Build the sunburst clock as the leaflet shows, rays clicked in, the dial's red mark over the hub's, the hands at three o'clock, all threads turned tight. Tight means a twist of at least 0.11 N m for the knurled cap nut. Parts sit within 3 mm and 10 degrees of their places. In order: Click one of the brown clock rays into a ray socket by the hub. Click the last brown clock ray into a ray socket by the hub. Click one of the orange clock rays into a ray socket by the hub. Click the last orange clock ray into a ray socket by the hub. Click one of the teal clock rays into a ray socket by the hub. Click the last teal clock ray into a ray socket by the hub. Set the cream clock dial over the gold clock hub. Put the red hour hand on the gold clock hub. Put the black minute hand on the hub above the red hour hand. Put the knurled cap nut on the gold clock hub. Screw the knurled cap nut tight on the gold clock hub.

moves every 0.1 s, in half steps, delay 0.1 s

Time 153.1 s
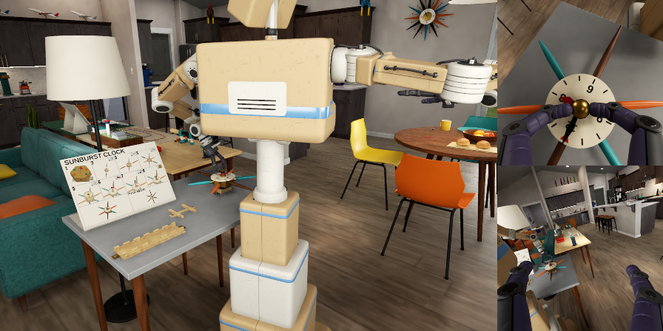C518 R646537540445514582582527551126t500426646i500574647e632517452 L468631634549586487476499403019t500519629i500483630e408541606

Lt500496499
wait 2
Li500506497
hold
Lt500497499i500505498
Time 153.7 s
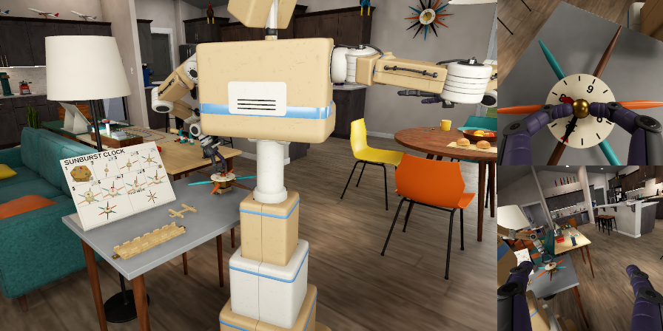C518 R646537540445514582582527551126t500426646i500574647e632517452 L468631634548587487476499403019t500519630i500483631e408541606

L498496499i500504498
L498494499
L498494499
hold
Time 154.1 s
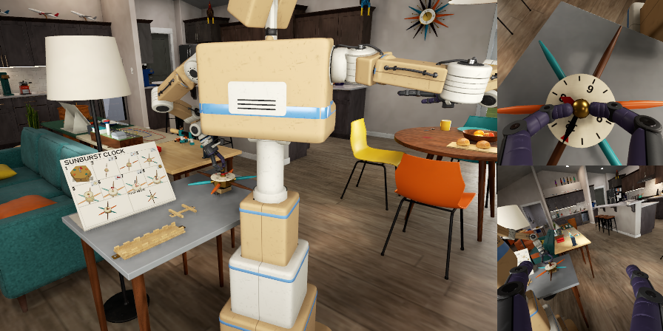C518 R646537541445514582582527551126t500426646i500574647e632517452 L468631634548587487476499403018t500518630i500483630e408541606

L498496499i500505498
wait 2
Lt500499499i500502499
L498498499t500501500i500499500
Lt500503500i500497500
Lt500505500i500495500
Lt500505500i500494500
hold
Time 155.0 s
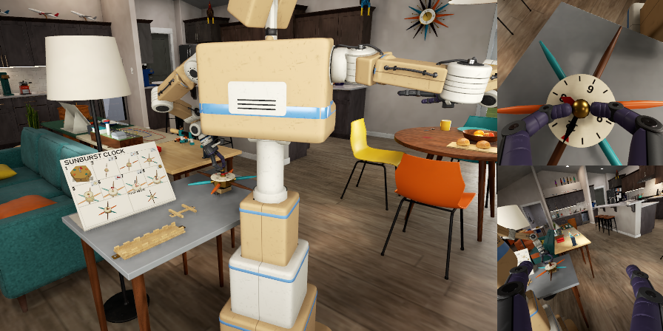C518 R646537540445514582582527551126t500426646i500574647e632517452 L468631634548586487476499403025t500522630i500480631e408541606

hold
hold
hold
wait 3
L498498499499496507500
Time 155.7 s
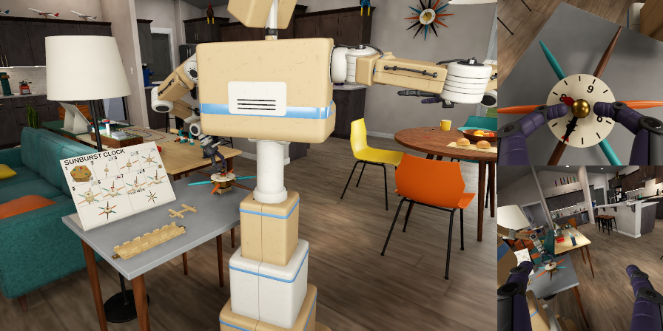C518 R646537540445514582582527551126t500426646i500574647e632517452 L468631634548586487476499403031t500524630i500477631e408541606

L498498499499492514500
L500500497499482527500
L501504496499470543500
L501506496502464552500
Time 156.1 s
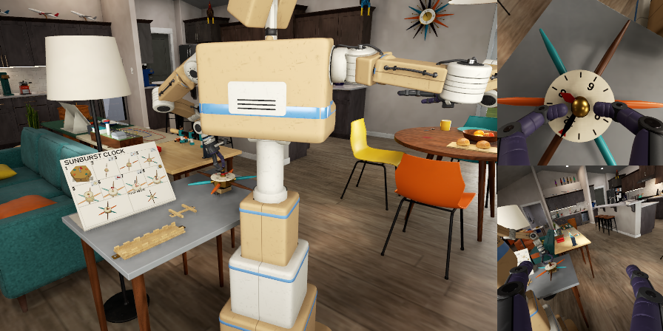C518 R646537541445514582582527551126t500426646i500574647e632517452 L467632634531595491490494401031t500524630i500477631e410542607

L498506499506462553500
L498504499508468542500
L500500500506478528500e543506529
L498498499503490515500
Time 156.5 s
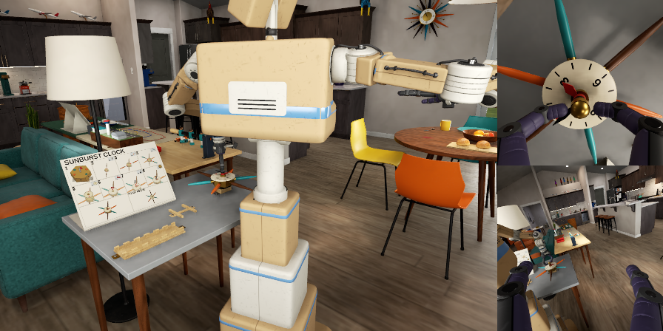C518 R646537541445514582582527551126t500426646i500574647e632517452 L467633634503600499515499401031t500524630i500477631e420546613

hold
L497500498
hold
Lt500496500i500503500
L498498499500502500500t500493500i500505500
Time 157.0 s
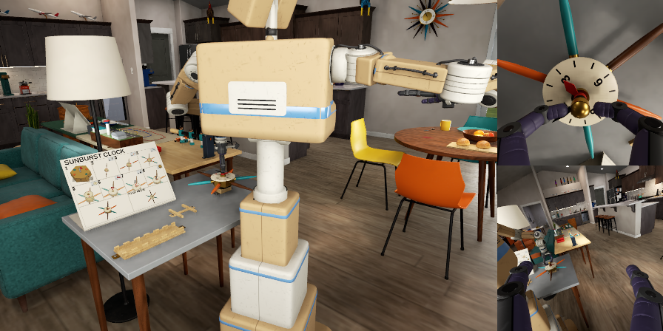C518 R646537540445514582582527551126t500426646i500574647e632517452 L466633634500600500516500401031t500524630i500477631e421546614

L498498499500504500500t500494500i500505500e501492506
L497498498500516500500i500505500e500486510
L496498499500530500500t500502499i500502499
L497498500500556500500t500498497i500507496
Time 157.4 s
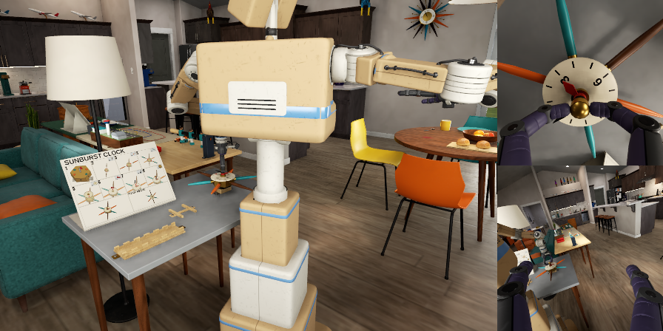C518 R646537540445514582582527551126t500426646i500574647e632517452 L466633634499600500504500400022t500520631i500481631e421544616

L498500499498588499500t500494496i500512493
L500498497498604499500t500492496i500513493
L497498498500612500500
L497498498500610500500i500512494
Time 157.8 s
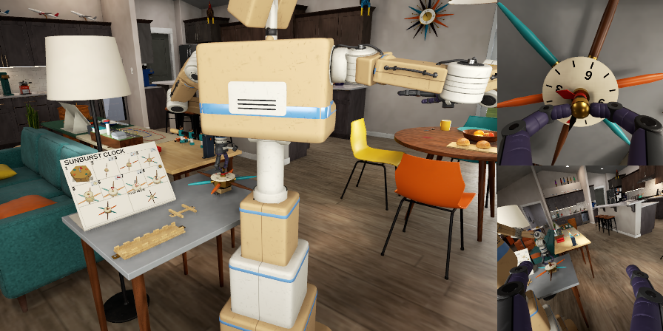C518 R646537541445514582582527551126t500426646i500574647e632517452 L466633635500600500436500423019t500518629i500483629e421542617

L497496498500610500500t500492497i500514494e501484511
L497498498498610499500
L497498498498610499500
L497498498500612500500
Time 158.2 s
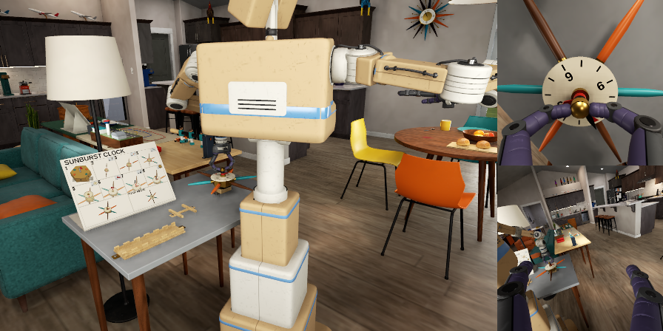C518 R646537540445514582582527551126t500426646i500574647e632517452 L467633635500600500400500495019t500518629i500483630e421540618

L497498498500610500500
L497498498500612500500
L495498496500610500500
L494498498500612500500
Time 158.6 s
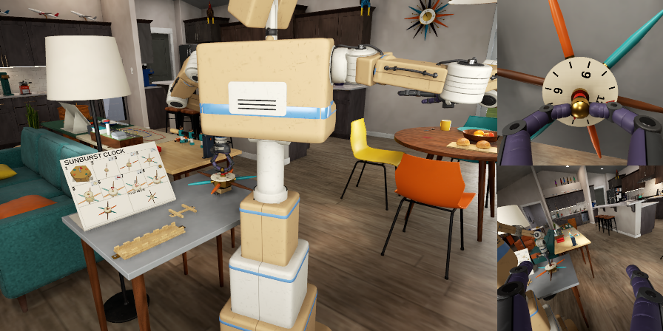C518 R646537540445514582582527551126t500426646i500574647e632517452 L467633635500600500422500563019t500518629i500483630e422538620

L494498498500610500500
L496498499500610500500
L496498499500610500500
L496498499500612500500
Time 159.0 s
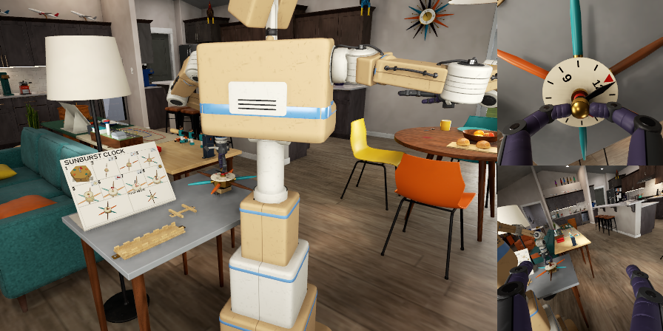C518 R646537540445514582582527551126t500426646i500574647e632518452 L467633634500600500494500600019t500518629i500483630e422536621

L496498499500612500500
L496498499500610500500
L496498499500610500500
L496498499500610500500
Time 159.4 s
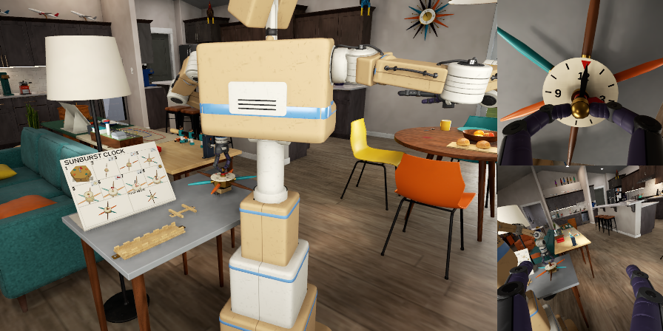C518 R646537540445514582582527551126t500426646i500574647e632518452 L467633634499600500570501571019t500518629i500483630e423534622

L496498499500610500500e505484509
L497498500498612499500
L497498500498610499500
L497498500500610500500
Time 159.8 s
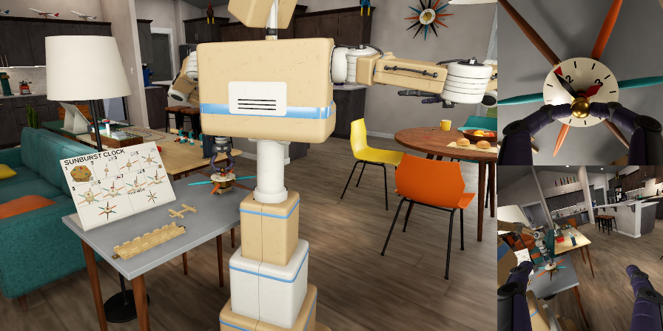C518 R646537540445514582582527551126t500426646i500574647e632517452 L466633634499600500599501486019t500519630i500483630e424531624

L497498500500608500500e509482512
L497498500498576499500
L498498499498534499500
hold
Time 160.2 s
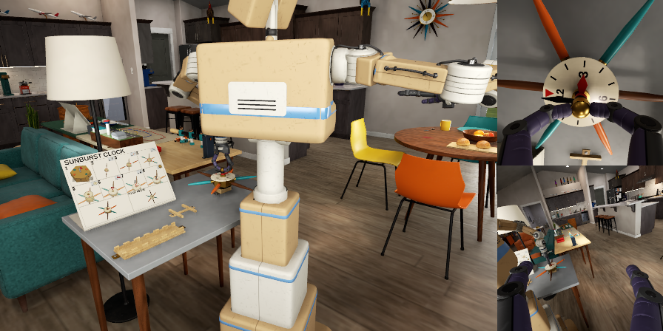C518 R646537540445514582582527551126t500426646i500574647e632518452 L466633634499600499577500436019t500518630i500483630e426529626

hold
L498498499501496498500t500494497i500510495
L498498499501492498500t500499499i500503499
L498498499500482500500t500502500i500499500
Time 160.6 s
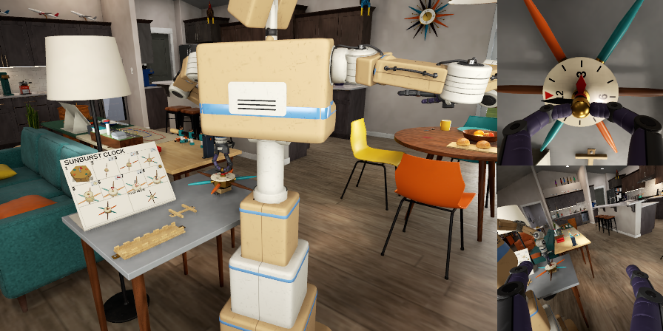C518 R646537540445514582582527551126t500426646i500574647e632518452 L466633634500600500578500438019t500519630i500483630e425529625

L498498499500464500500t500504500i500497500
L498500499500432500500i500496500
L497500498500406500500
L498498499502394501500
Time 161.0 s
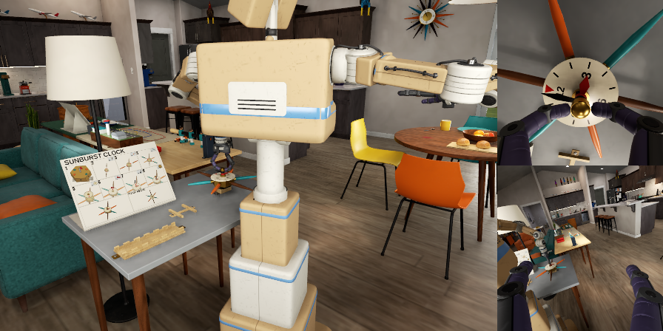C518 R646537540445514582582527551126t500426646i500574647e632518452 L466633634500600500598500480027t500523630i500479631e424531624

L498498499502388501500i500499500
L498498499500390500500i500499500
L496498499500392500500
L497498500500390500500
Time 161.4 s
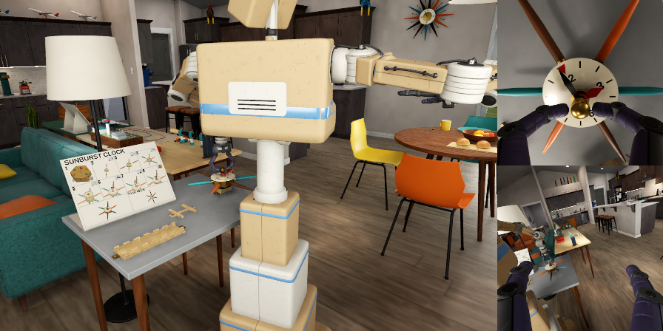C518 R646537540445514582582527551126t500426646i500574647e632518452 L466633634500600500581501558028t500523630i500478631e423533623

L498498499502388501500e498506496
L498498499503390500500
L498498499501392498500
L498498499500390500500
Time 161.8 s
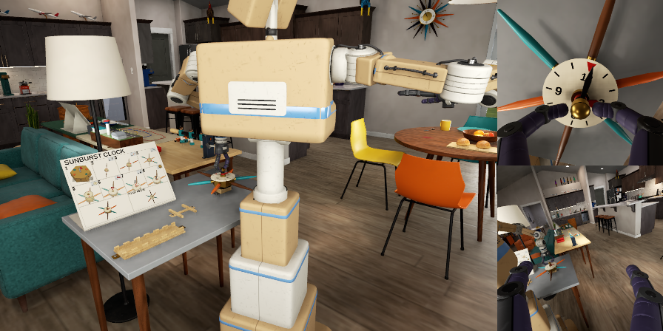C518 R646537540445514582582527551126t500426646i500574647e632517452 L466633634500600500522500598029t500523630i500478631e422535621

L497498498500390500500
L498498499500388500500
L498498499500392500500
L498500499500390500500
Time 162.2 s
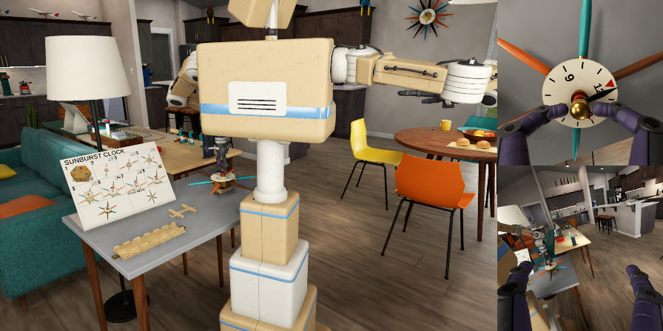C518 R646537540445514582582527551126t500426646i500574647e632517452 L466633634500600500443500582029t500523630i500478631e422538620

L498500499502390501500e500506497
L498498499502390501500
L498498499500390500500
L496498499500388500500
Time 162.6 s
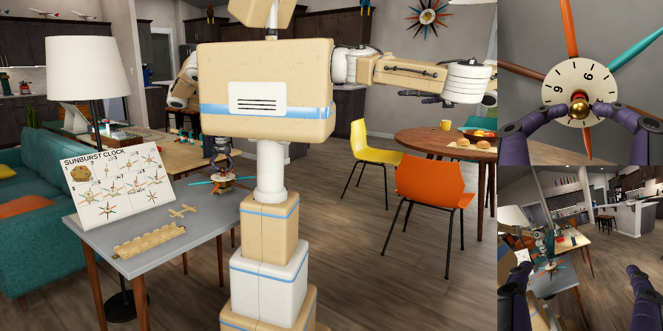C518 R646537540445514582582527551126t500426646i500574647e632517452 L466633634499600500400499503029t500523630i500478631e422540619

L497498500501388498500
L498498499501390498500
L498498499500392500500
L498498499502392501500
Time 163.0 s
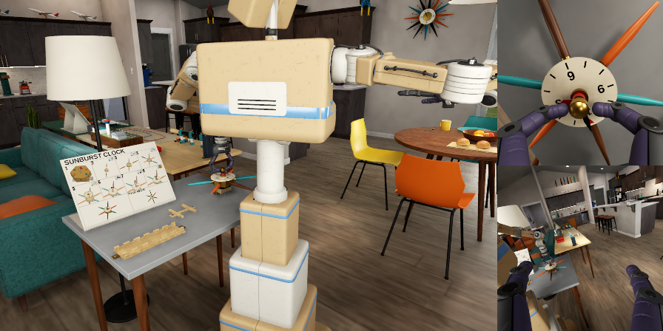C518 R646537540445514582582527551126t500426646i500574647e632517452 L466633635500600500431500428029t500523630i500478631e421542617

L498498499502392501500
L498498499500390500500e501506496
L498498499500398500500
L498498499501436498500
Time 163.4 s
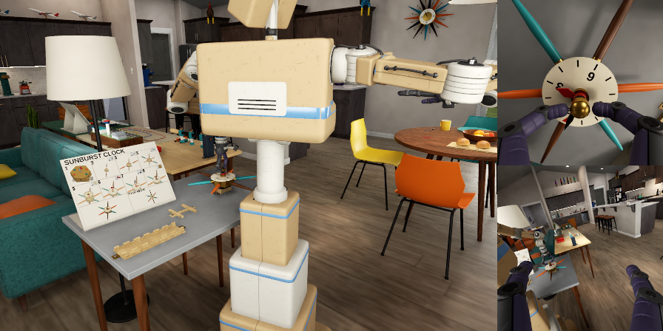C518 R646537540445514582582527551126t500426646i500574647e632517452 L466633634499600499494499400029t500523630i500478631e422544616

L497500498501476498500
hold
hold
L498498499500504500500t500495501i500505500
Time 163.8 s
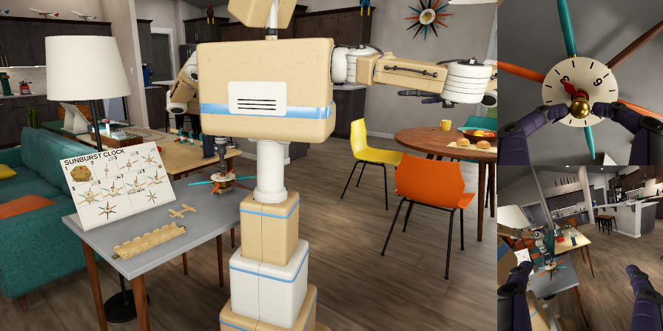C518 R646537540445514582582527551126t500426646i500574647e632517452 L466633634500600500514500401029t500523630i500478631e421545615

L498498499500508500500
L498498499500520500500i500505500
L498498499500536500500t500501499i500501499
L498498499500566500500t500498497i500507496
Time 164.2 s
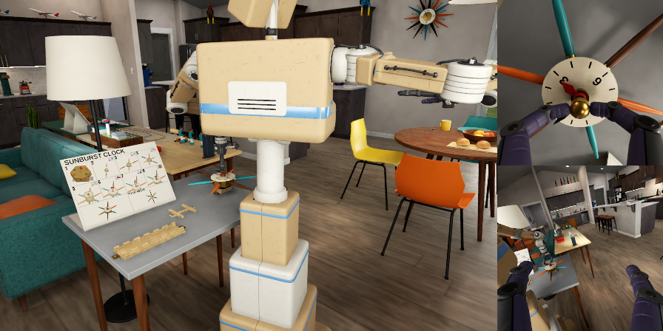C518 R646537540445514582582527551126t500426646i500574647e632517452 L466633634500600500502500400022t500519631i500481631e421544615

L498498499500594500500t500494496i500512494
L497498498500606500500t500492496i500513493
L497496498500610500500i500513493
L497496498500610500500i500513493e503484512
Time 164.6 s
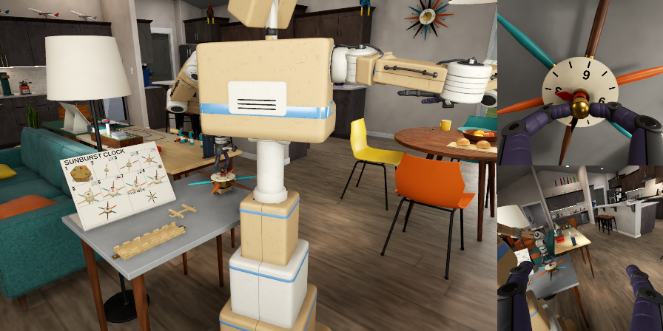C518 R646537541445514582582527551126t500426646i500574647e632517452 L466633635500600500430500429019t500518629i500482630e421542616

L497496498500610500500t500492497i500515493
L497496498500608500500
L497498498499612502500t500492496
L497498498499610502500
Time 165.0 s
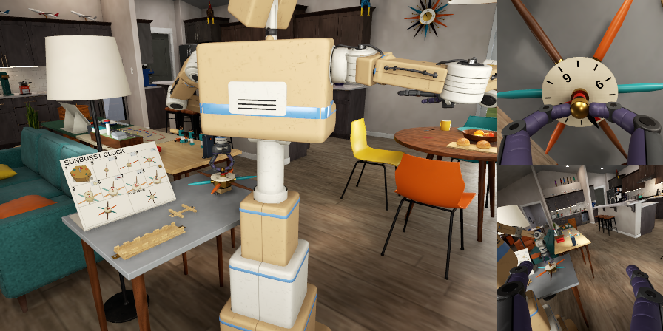C518 R646537540445514582582527551126t500426646i500574647e632517452 L467633635500600500400500493019t500518629i500482630e422540619

L497498498498608499500
L497498498498608499500
L497498498500610500500
L497498498500610500500
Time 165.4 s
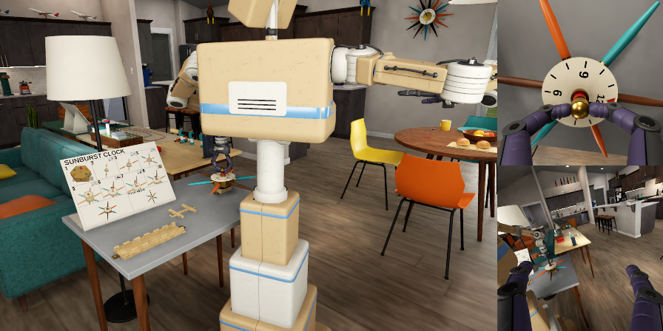C518 R646537540445514582582527551126t500426646i500574647e632517452 L467633635500600500435500576019t500518629i500483630e422538620

L497498498500610500500e504484511
L496498499500610500500
L496496499500610500500
L496496499500610500500
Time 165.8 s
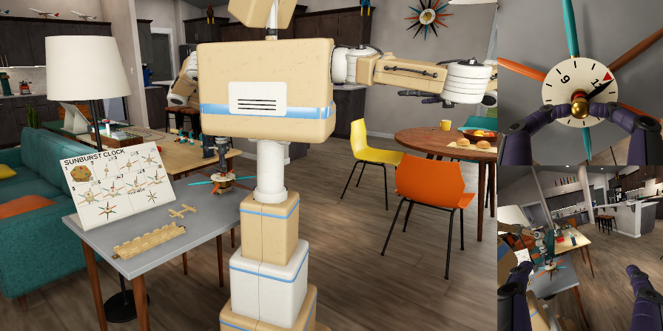C518 R646537540445514582582527551126t500426646i500574647e632517452 L467633634500600500512500599019t500518629i500483630e423535622

L496498499500610500500
L496498499500612500500
L496498499500610500500
L496498499498608499500
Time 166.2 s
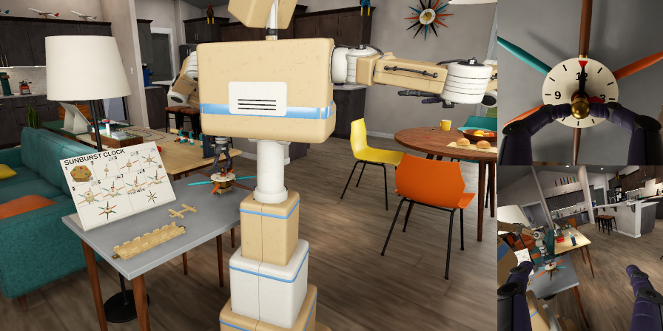C518 R646537540445514582582527551126t500426646i500574647e632517452 L467633634499600500582500558019t500518629i500483630e424533623

L496498499498608499500
L497496500500610500500
L497496500500612500500e510484510
L497498500500610500500
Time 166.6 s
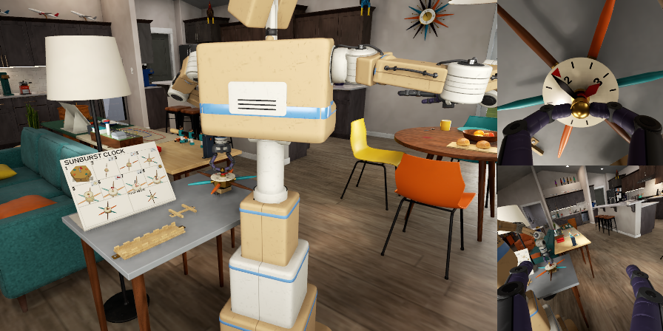C518 R646537540445514582582527551126t500426646i500574647e632517452 L466633634499600500599501490019t500518629i500483630e425531625

L497498500500604500500
L498496499498564499500
L498496499498524499500
Lt500493497i500512493
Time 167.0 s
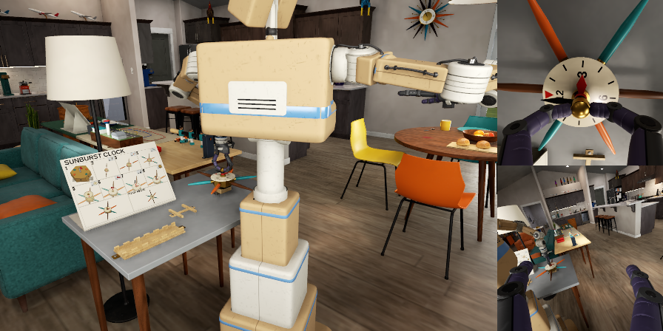C518 R646537540445514582582527551126t500426646i500574647e632517452 L466633634499600500576500435019t500518629i500483630e426529625

Lt500496498i500508496
Lt500497499i500506497
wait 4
L498496499500496500500t500498499i500504498
L498496499500492500500t500500499i500501500
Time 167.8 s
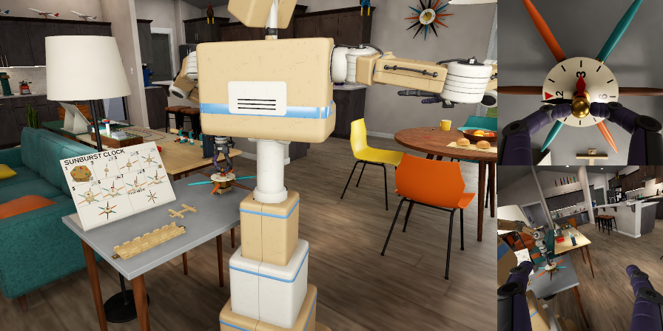C518 R646537540445514582582527551126t500426646i500574647e632517452 L466633634500600499576500436020t500519630i500483631e426529625

L498498499500482500500t500502500i500498500
L498498499503464500500t500504500i500496500
L498498499503434500500
L498498499500406500500
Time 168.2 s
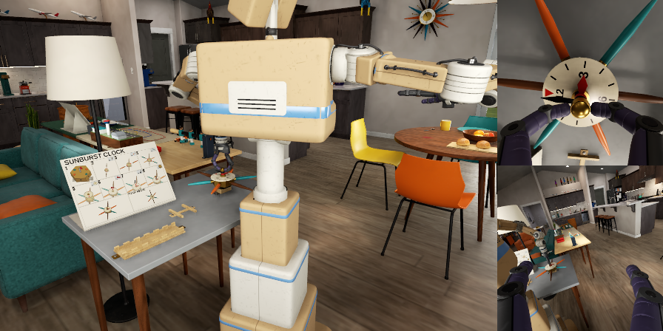C518 R646537540445514582582527551126t500426646i500574647e632517452 L467633634500600500592500461027t500523630i500479631e425530625

L498500499500394500500
L498498499500388500500
L498498499500390500500
L497498498500392500500e497504498
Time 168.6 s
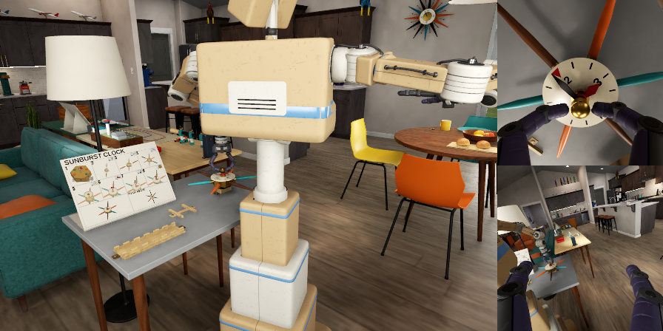C518 R646537540445514582582527551126t500426646i500574647e632517452 L467633634500600500591501541028t500523630i500478631e424533623

L497498498502390501500
L498498499502390501500t500499500
L498500499500390500500
L497498500501390498500
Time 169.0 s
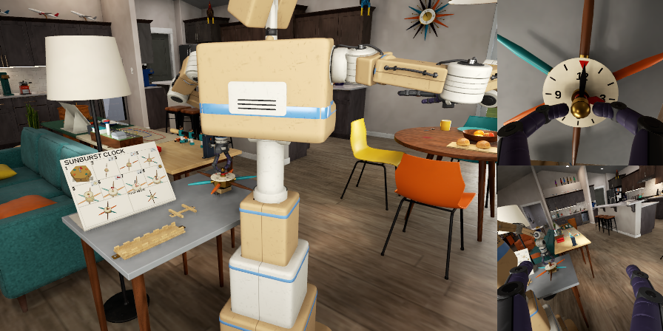C518 R646537540445514582582527551126t500426646i500574647e632517452 L467633634499600500541500591028t500523630i500478631e423535622

L497498500503390500500
L497498498500390500500
L498498499500390500500
L498498499500390500500
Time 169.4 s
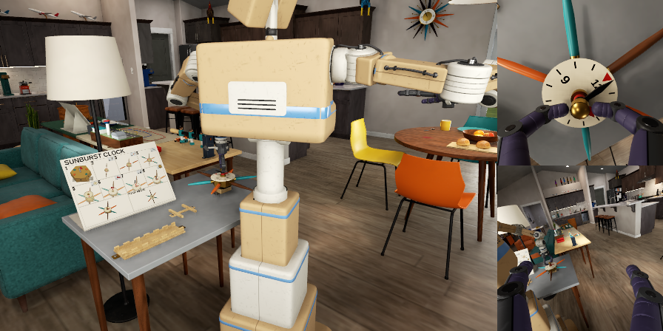C518 R646537540445514582582527551126t500426646i500574647e632517452 L466633634500600500462500592028t500522630i500478631e422537620

L498498499500388500500
L498498499500390500500e500506497
L498498499502388501500
L498498499502390501500
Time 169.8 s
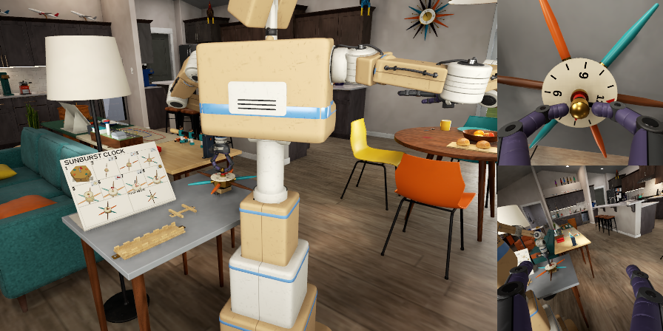C518 R646537540445514582582527551126t500426646i500574647e632518452 L467633634499600500403500523028t500522630i500478631e422539619

L497500498500390500500
L498498499501390498500
L498498499501390498500
L498498499500388500500
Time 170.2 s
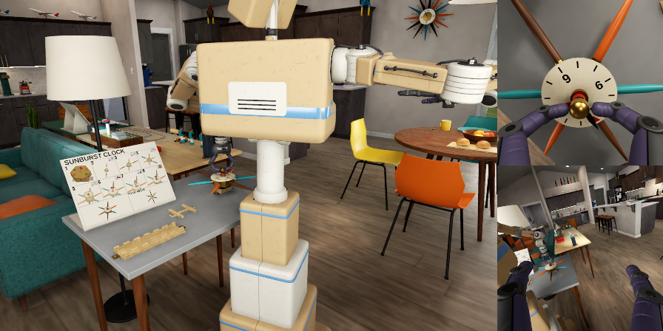C518 R646537540445514582582527551126t500426646i500574647e632518452 L466633634500600500412500453028t500522630i500478631e421542617

L498498499500390500500
L498498499502390501500
L498498499502390501500e501506496
L498498499500396500500
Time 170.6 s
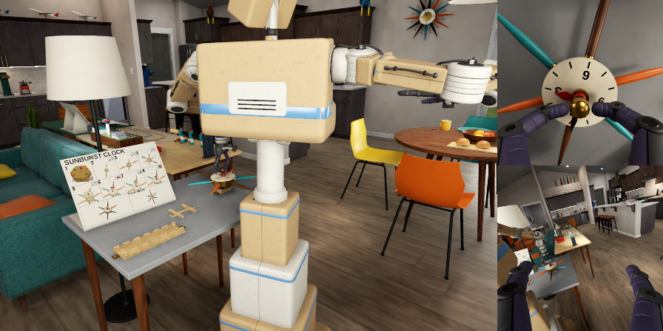C518 R646537540445514582582527551126t500426646i500574647e632517452 L467633634499600500486500401028t500522630i500478631e422544616

L498498499501436498500
L497500498
L497498500500498500500
L497498500500500500500
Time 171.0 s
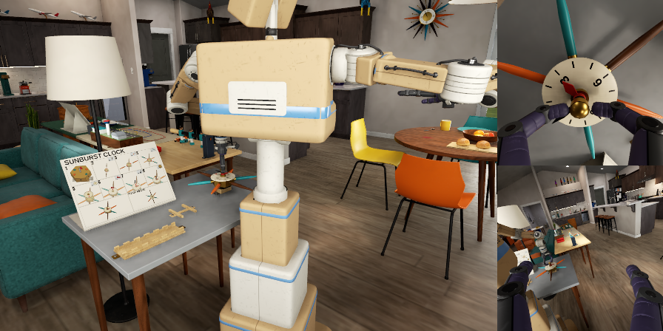C518 R646537540445514582582527551126t500426646i500574647e632517452 L466633634500600500514500401028t500522630i500478631e421545615

Lt500495500i500506499
L498498499500502500500
L498498499500508500500
L498498499500520500500t500500499i500503499
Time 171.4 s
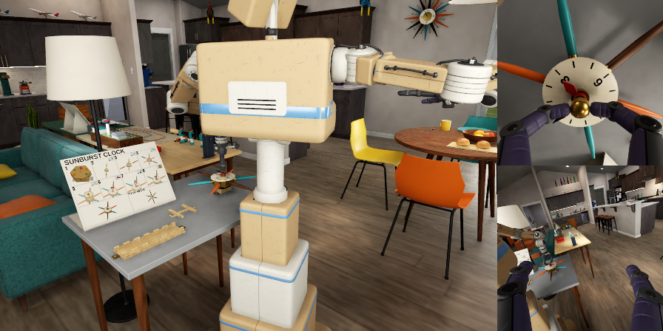C518 R646537540445514582582527551126t500426646i500574647e632517452 L467633634499600500512500401022t500519631i500481631e422545615

L498498499500536500500t500496497i500509496
L498498499500566500500t500493495i500514492
L497498498498594499500t500492495i500515492
L497498498498608499500t500490495i500515492
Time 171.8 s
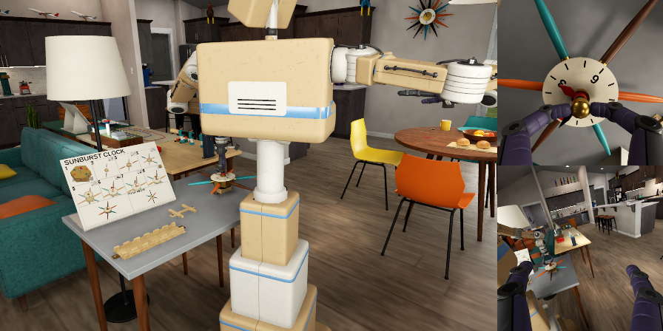C518 R646537541445514582582527551126t500426646i500574647e632517452 L467633635500600500465500406019t500519629i500483630e422543616

L497498498500610500500t500491496
L497496498500610500500
L497496498500612500500e501484511
L497498498500612500500
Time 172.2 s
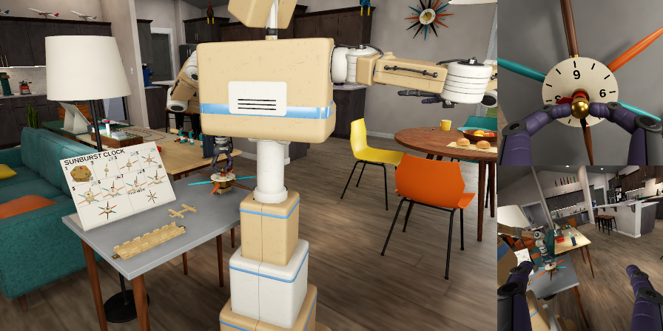C518 R646537540445514582582527551126t500426646i500574647e632517452 L467633635500600500412500453019t500518629i500482630e422541618

L497498498500612500500
L497498498498612499500
L497498498499610502500
L497498498500610500500
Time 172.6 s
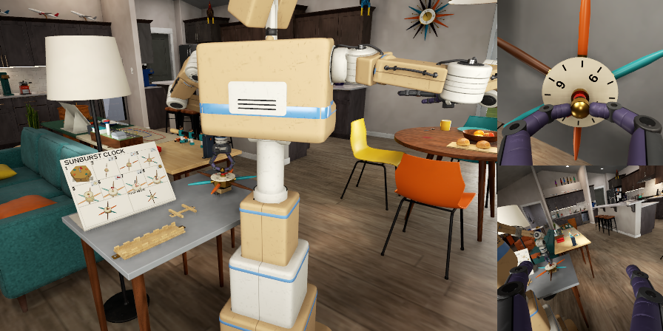C518 R646537540445514582582527551126t500426646i500574647e632517452 L467633634500600500409500543019t500518629i500482630e422539619

L497498498500612500500
L497496498500612500500
L497496498500610500500e506484512
L496498499500612500500
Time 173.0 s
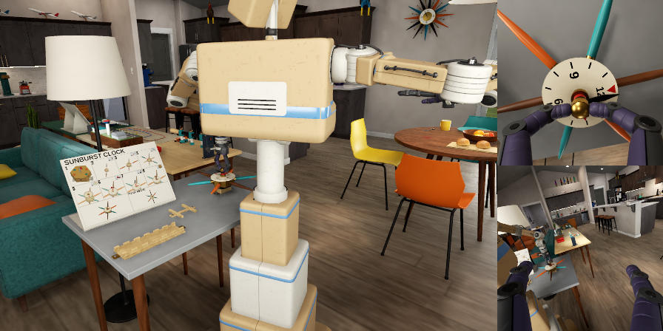C518 R646537540445514582582527551126t500426646i500574647e632517452 L467633634500600500461500592019t500518630i500483630e422536621

L497498500500612500500
L498496499500612500500
L498496499500610500500
L498498499498610499500
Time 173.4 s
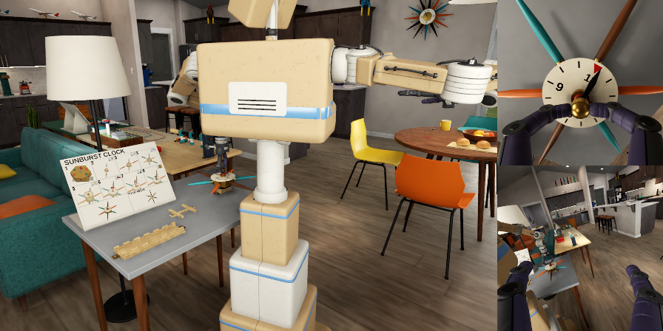C518 R646537540445514582582527551126t500426646i500574647e632518452 L467633634499600500542500591019t500518630i500483630e423534622

L498498499498612499500
L498496499500608500500
L498496499500610500500
L498496499500610500500e508486509
